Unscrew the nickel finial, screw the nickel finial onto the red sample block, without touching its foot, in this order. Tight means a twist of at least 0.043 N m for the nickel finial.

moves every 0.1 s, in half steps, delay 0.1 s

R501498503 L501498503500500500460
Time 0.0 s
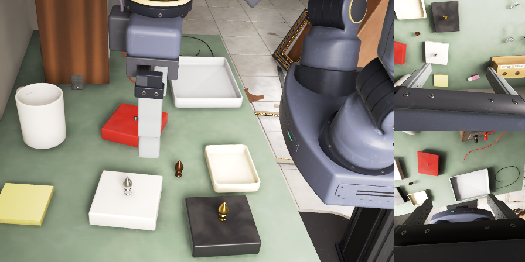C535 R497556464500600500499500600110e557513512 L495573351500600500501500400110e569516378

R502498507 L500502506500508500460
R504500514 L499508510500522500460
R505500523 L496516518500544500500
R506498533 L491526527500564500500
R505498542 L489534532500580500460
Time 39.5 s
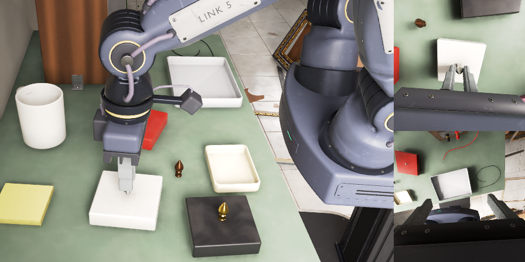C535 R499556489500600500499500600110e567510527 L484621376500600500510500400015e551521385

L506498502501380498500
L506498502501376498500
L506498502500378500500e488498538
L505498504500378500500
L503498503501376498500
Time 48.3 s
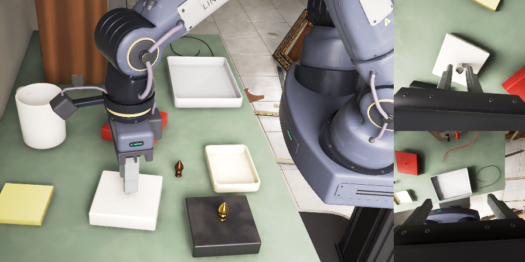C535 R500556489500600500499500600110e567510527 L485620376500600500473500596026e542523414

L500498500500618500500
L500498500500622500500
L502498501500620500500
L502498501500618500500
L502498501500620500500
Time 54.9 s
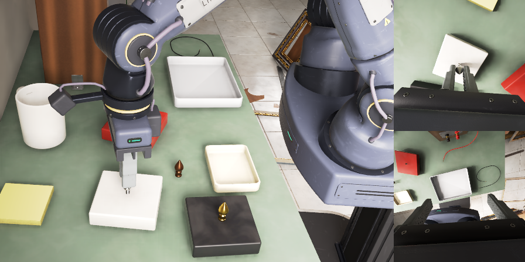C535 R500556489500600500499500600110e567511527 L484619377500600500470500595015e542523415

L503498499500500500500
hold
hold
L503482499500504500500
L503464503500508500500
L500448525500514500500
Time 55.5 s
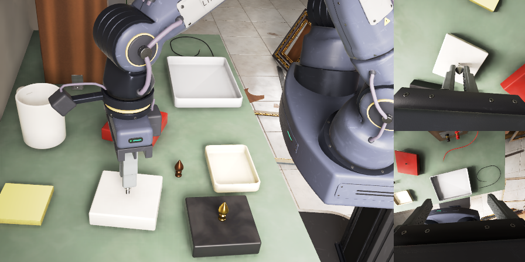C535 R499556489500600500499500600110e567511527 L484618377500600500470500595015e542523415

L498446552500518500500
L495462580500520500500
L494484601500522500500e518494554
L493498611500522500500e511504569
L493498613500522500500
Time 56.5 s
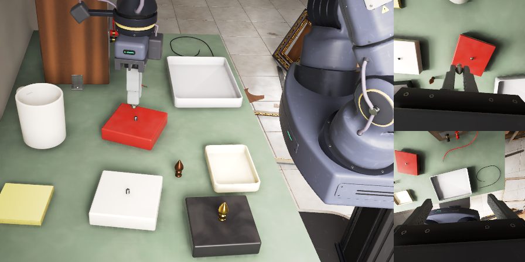C535 R500556489500600500499500600110e567511526 L482609421500600499506501600015e553520436

L499528515500510500500
L503518499
L503506499
hold
hold
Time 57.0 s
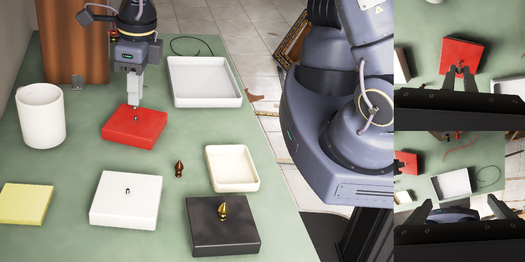C535 R500556489500600500499500600110e567511527 L481615427500600500513500599015e551522438

hold
hold
hold
L501498496
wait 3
L504502501
L504506501
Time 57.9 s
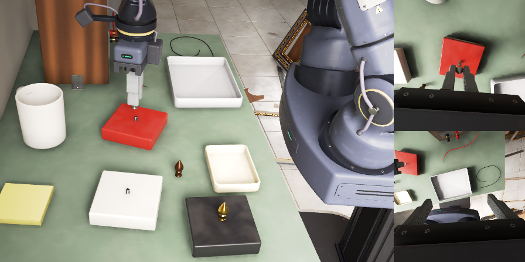C535 R500556489500600500499500600110e567511527 L481614427500600500513500599015e551522438

L504510501
L504514501502500501500
L504516501
L504514499
L504510499
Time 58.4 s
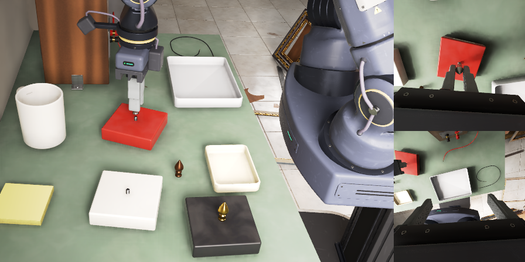C535 R500556489500600500499500600110e567511527 L482618427500600500513500599015e550522438

L502506501
L502504501
L501504498
L503504499
hold
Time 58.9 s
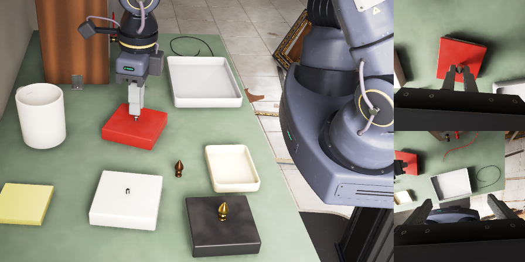C535 R500556489500600500499500600110e567511527 L482620427500600501513500599015e550523439

L503504499
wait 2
L503504499500548500500
L503504499500598500500
L503504499501622498500
L503504499499626497500
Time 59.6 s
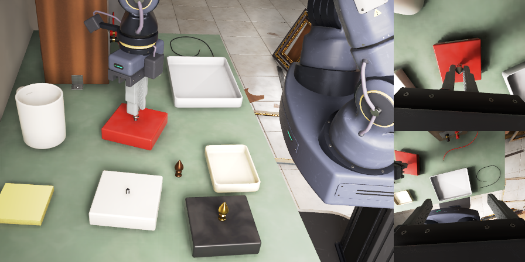C535 R500556489500600500499500600110e567511526 L482620427500600501554500584015e549522435

L503504499500626500500
L502504501500624500500
L504504501500622500500
L504504501501626498500
L504504499501624498500
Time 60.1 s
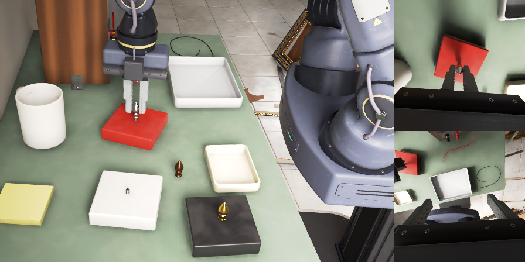C535 R500556489500600500499500600110e567511526 L482620427500600500599500487015e548519422

L504504499501622498500
L504504499500624500500
L504504499501624498500
L504504499501624498500
L504504499501626498500
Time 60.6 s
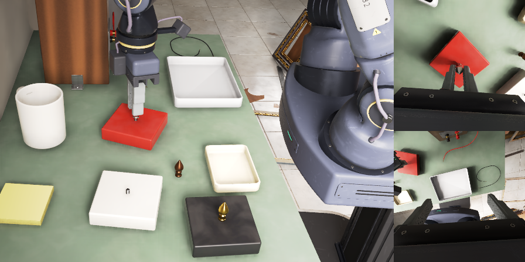C535 R500556489500600500499500600110e567511527 L481620427500600500532500405015e546520411

L504504499500626500500
L504504499498622499500
L504504499498624499500
L504504499498626499500
L504504499501624498500
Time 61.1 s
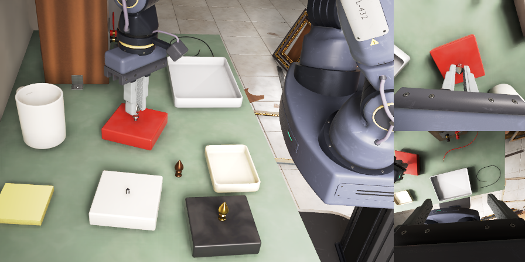C535 R500556489500600500499500600110e567511527 L481620427499600500428499430015e545521402

L505504497501626498500
L505502497498624499500
L503502497498622499500
L503500499498624499500
L503500499500624500500
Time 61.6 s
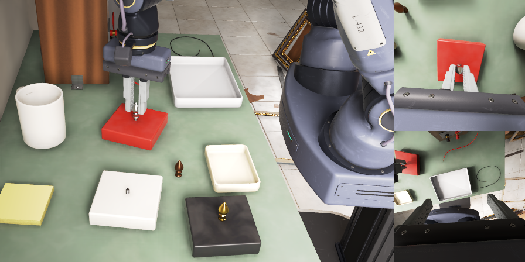C535 R500556489500600500499500600110e567511527 L482620427500600500406500534015e543524394

L503498499500624500500
L503498499500622500500
L503496499500624500500
L503496499500616500500
L503494499500574500500
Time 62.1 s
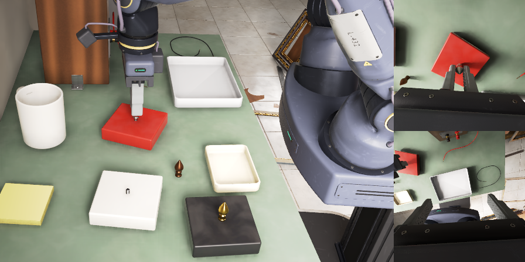C535 R499556489500600500499500600110e567511527 L482620427500600501491499600015e541529386

L503494499500526500500
hold
hold
L502498501500500500500
hold
hold
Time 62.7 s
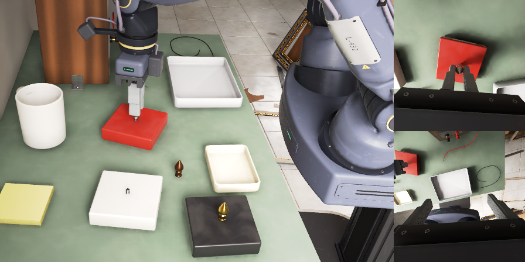C535 R500556489500600500499500600110e567511527 L482620427500600501513499599015e540530384

hold
L502498501500500500511
hold
hold
hold
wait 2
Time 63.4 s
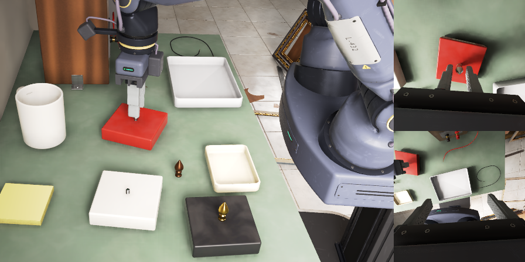C535 R500556489500600500499500600110e567511527 L482620427500600501514499599026e540530384

L503498499500496500500
L503498499500458500500
L502498501500410500500
L502498501498382499500
L502498501498378499500
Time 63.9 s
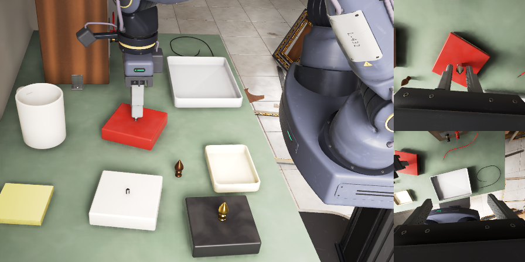C535 R500556489500600500499500600110e567511527 L482620427500600501471499596026e541529386

L502500501500378500500
L502500501500378500500
L500500500500380500500
L500498500500376500500
L503500499500376500500
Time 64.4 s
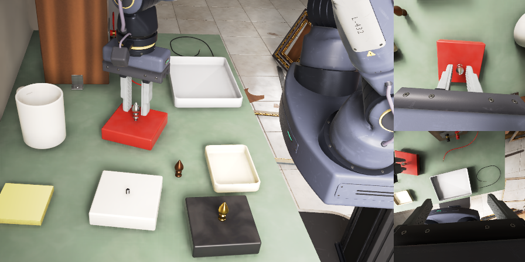C535 R500556489500600500499500600110e567511527 L482620427500600500401500516026e542525393

L503500499500378500500
L502500501500376500500
L502498501500378500500
L502498501500378500500
L502500501500376500500
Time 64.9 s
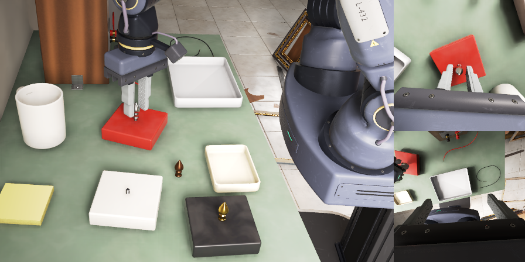C535 R500556489500600500499500600110e567511527 L482620427500600501443500418026e544522401

L502500501500378500500
L502498501500380500500
L502498501500378500500
L502498501500378500500
L503498499500376500500
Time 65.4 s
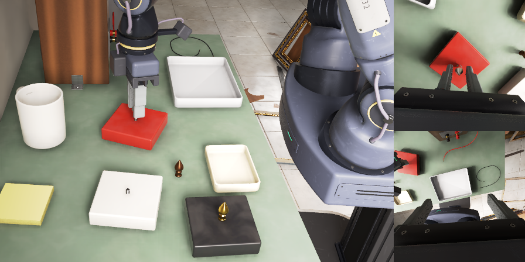C535 R500556489500600500499500600110e567511526 L482621427500600500549500413026e546520410

L503498499500378500500
L502498501500376500500
L502498501500378500500
L502500501500378500500
L503500499499380502500
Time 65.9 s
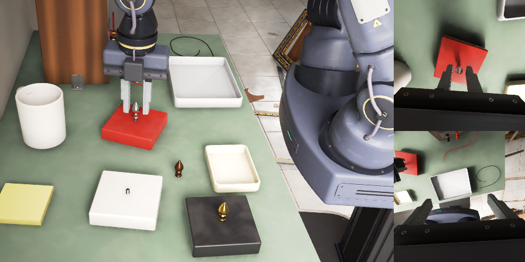C535 R500556489500600500499500600110e567511526 L482620427500600500600500508026e548519420

L503500499499380502500
L502498501500380500486
L500498500500416500500
L500498500500466500500
hold
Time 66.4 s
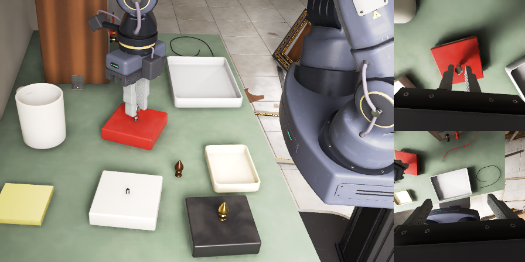C535 R500556489500600500499500600110e567511526 L482620427500600500554500584016e549521432

L503498499500504500500
L503500499500542500500
L503500499500588500500
L503500499500616500500
L503500499500622500500
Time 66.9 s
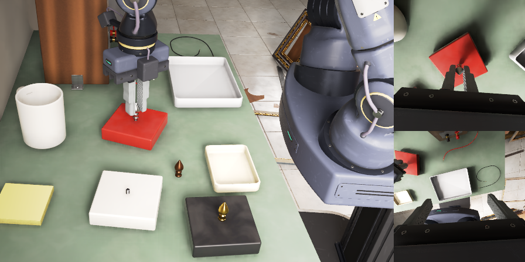C535 R500556489500600500499500600110e567511527 L482620427500600500583500555015e548520428

L503500499500620500500
L503500499500622500500
L504500499501622498500
L504500499501622498500
L504500499501622498500
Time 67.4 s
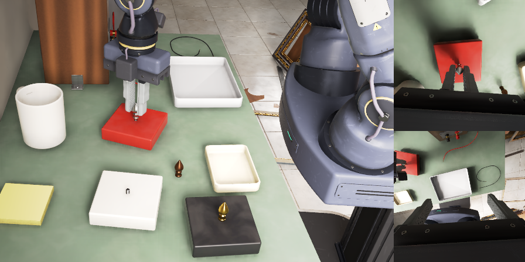C535 R500556489500600500499500600110e567511527 L482621427500600500586500449015e547519416

L504500499500622500500
L504500499500624500500
L504500499499622497500
L504500499499622497500
L504500499500620500500
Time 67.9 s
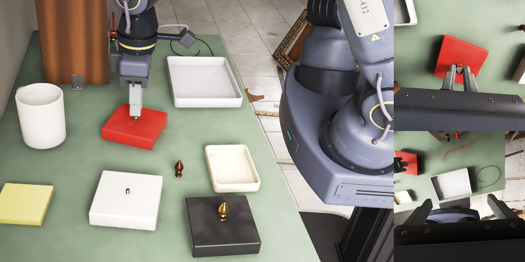C535 R500556489500600500499500600110e567511527 L482621427500600500490500400015e545520406

L504500499500622500500
L504500499498624499500
L504500499499624497500
L504500499499624497500
L504500499501624498500
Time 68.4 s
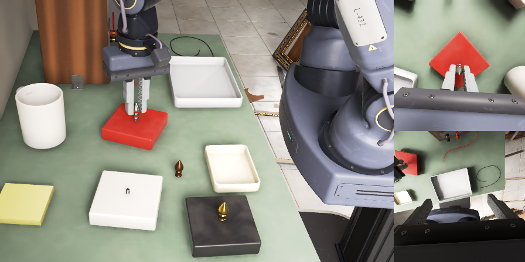C535 R500556489500600500499500600110e567511527 L482621427500600500406500466015e544523398

L503500499500620500500
L503500499500622500500
L503500499500624500500
L503500499500622500500
L503500499498620499500
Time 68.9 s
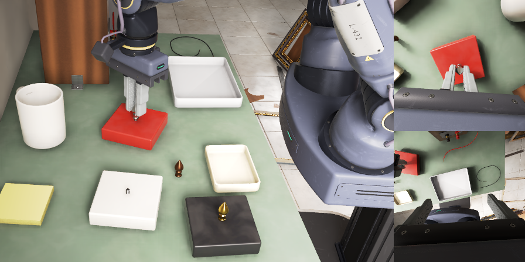C535 R500556489500600500499500600110e567511527 L482621427500600500436500577015e541528389

L503500499498622499500
L503500499500620500511
L503500499500582500500
L503500499500536500500
hold
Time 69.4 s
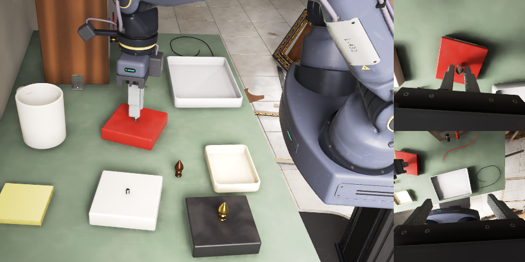C535 R500556489500600500499500600110e567511527 L482621427500600500512500599025e540531384

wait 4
L501498503
hold
hold
L502500501
hold
L502498501500496500500
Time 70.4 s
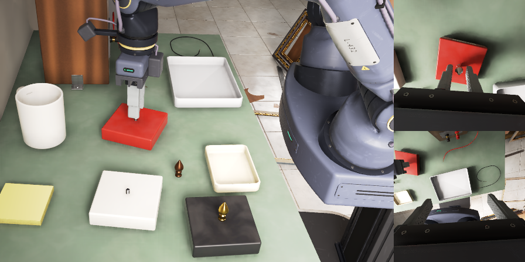C535 R500556489500600500499500600110e567511527 L482621427500600500512500599026e539531384

L502498501500460500500
L502498501500412500500
L502498501500384500500
L502498501500380500500
L502498501500378500500
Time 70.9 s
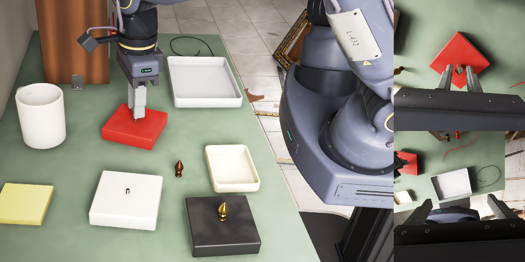C535 R500556489500600500499500600110e567511527 L482621427500600500450500587026e540529387

L502498501500378500500
L502498501499376502500
L503498499500378500500
L502498501500376500500
L500498500500378500500
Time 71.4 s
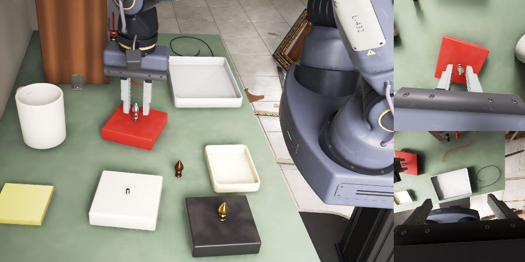C535 R500556489500600500499500600110e567511527 L482621427500600500400500494026e543525394

L502498501500376500500
L502498501500376500500
L502500501500378500500
L502500501499378502500e506490540
L503500499499378502500
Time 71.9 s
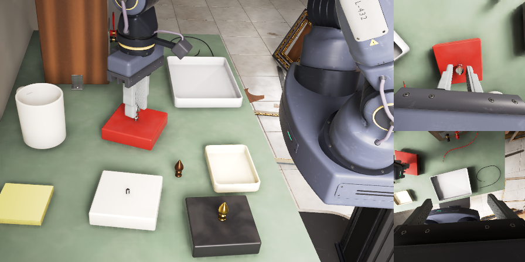C535 R500556489500600500499500600110e567511526 L482621427500600500464500407026e544522402

L502498501500380500500
L503498499500376500500
L502498501500378500500
L502498501502376501500
L502498501500378500500
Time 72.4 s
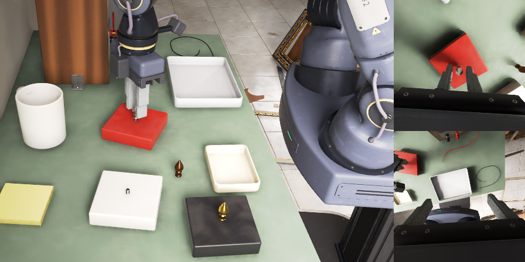C535 R500556489500600500499500600110e567511527 L482621427500600500567500426026e546520412

L503498499500376500500
L502500501499378502500
L503500499499378502500
L502498501500378500500
L500498500500376500500
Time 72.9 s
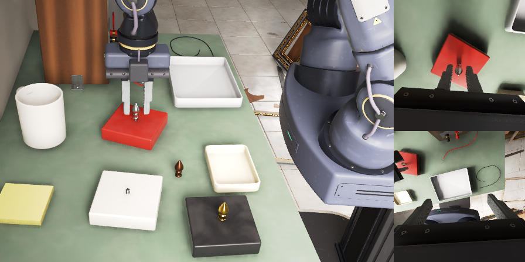C535 R500556489500600500499500600110e567511527 L482621427500600500596500529026e548520423

L500498500500380500486
L503498499500418500500
hold
L503500499499494502500
L502500501500502500500
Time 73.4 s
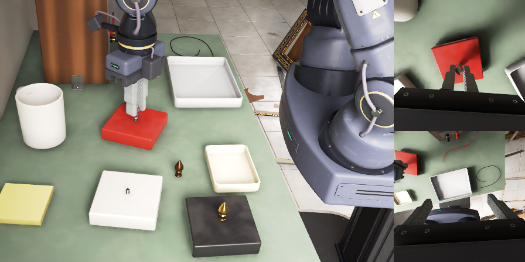C535 R500556489500600500499500600110e567511527 L482621427500600500554500584015e549521432

L502500501500540500500
L504500501500590500497
L504500501500618500500
L502500501500624500500
L502500501501624498500
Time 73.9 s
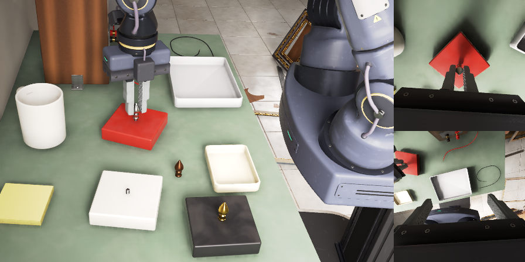C535 R500556489500600500499500600110e567511527 L482621427500600499593501536015e548520426

L502500501501624498500
L504500501501626498500
L504500501502622501500
L504500501502622501500
L502500501500622500500
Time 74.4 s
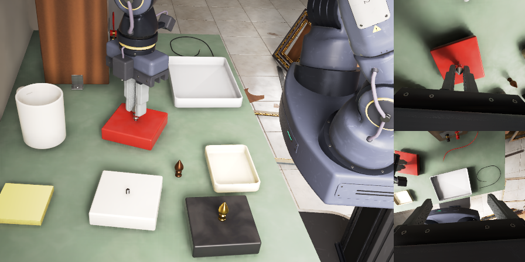C535 R500556489500600500499500600110e567511527 L482621427499600500573500431015e547519414

L502500501499624497500
L504500501501622498500
L504500501500622500500
L502500501500624500500
L502502501501622498500
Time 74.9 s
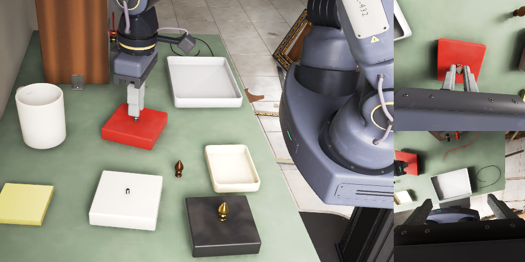C535 R500556489500600500499500600110e567511527 L482621427499600500469500405015e545521404

L504502501501620498500
L504502501500622500500
L504502501500624500500
L504502501500626500500
L504502501500622500500
